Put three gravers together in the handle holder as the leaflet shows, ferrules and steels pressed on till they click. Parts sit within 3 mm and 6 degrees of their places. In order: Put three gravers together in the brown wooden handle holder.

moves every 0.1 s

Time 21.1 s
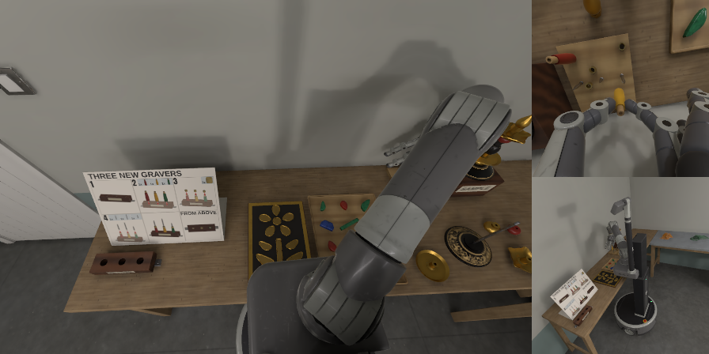C554 R654670390495600501401494516012t500480676i530611668m500516678r470611668e591565326 E494554

R479436493i500492505m500488495r500492505
R464444488i500492505r500492505
R449459483499499501500i500492505r500492505
R437477479499498501500
R432492477499498501500
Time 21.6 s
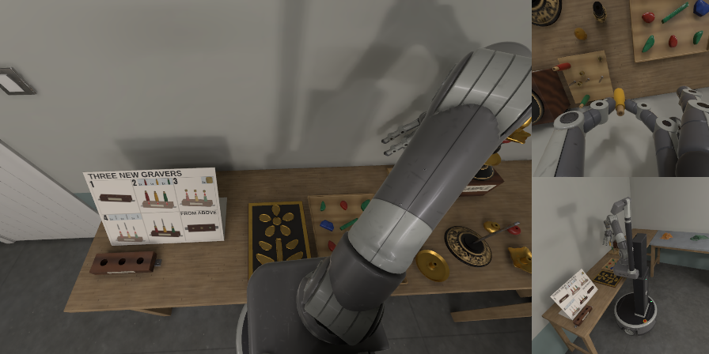C554 R632645383495600502401495514012t500481676i530600675m500516678r470600675e574541313 E494554

R429500476499497501500
R429502476499497501500
R430502476499497501500
R430502475499497501500
R430502475499497501500
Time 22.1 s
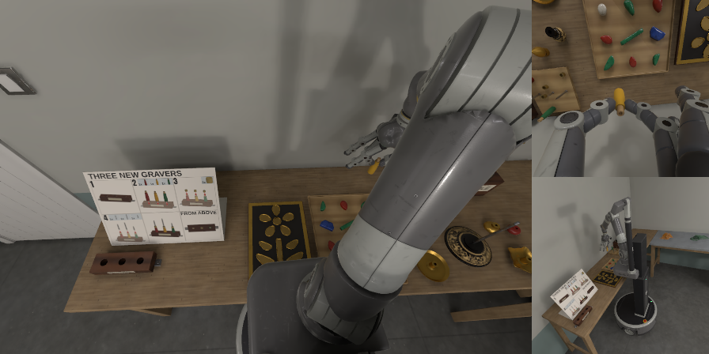C554 R594645369495600502401495509012t500481676i530598675m500516678r470598675e554525295 E494554

R431501475499497501500
R430501474499497501500
R431501473499497501500
R432501473499497501500
R433501473499497501500
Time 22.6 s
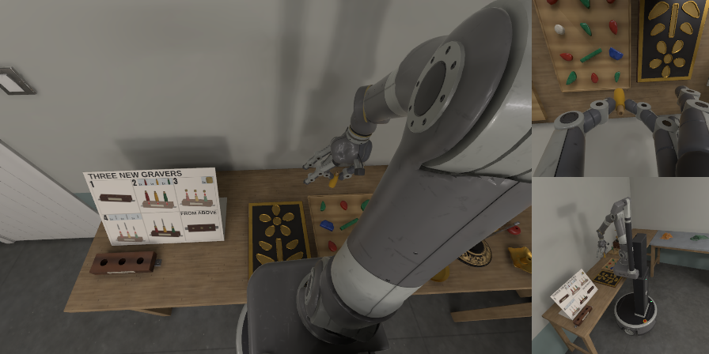C554 R556646355495600501400495504012t500481676i530598675m500516678r470598675e541519276 E494554

R432501472499496501500
R433500471499496501500
R433500470499497501500
R433501470500497501500
R433501470500496502500
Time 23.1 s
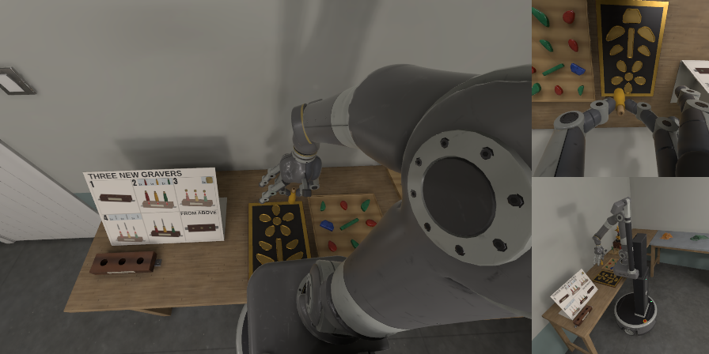C554 R519646338496600500400496498012t500481676i530598675m500516678r470598675e535518260 E494554

R433502471499496502500
R432503473499497501500
R431504474499497501500
R431505475499497502500
R430506477499497502500
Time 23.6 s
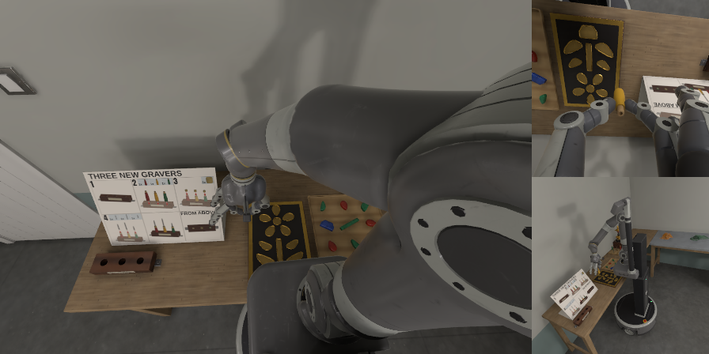C554 R482648323496600500400496492012t500481676i530598675m500516678r470598675e533518262 E494554

R429508479499496502500
R428509480
R428510481500497502500
R427511482500497502500
R427512483499497502500
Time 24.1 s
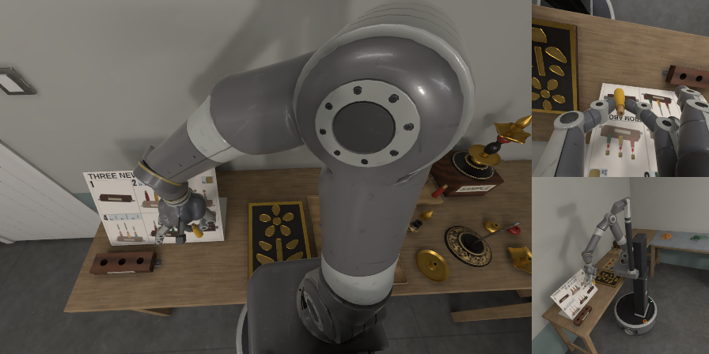C554 R444653312496600499401496486012t500481676i530598675m500516678r470598675e520523286 E494554

R427512484499497502500
R428513485500497502500
R428514486
R428514486500498501500
R428515486
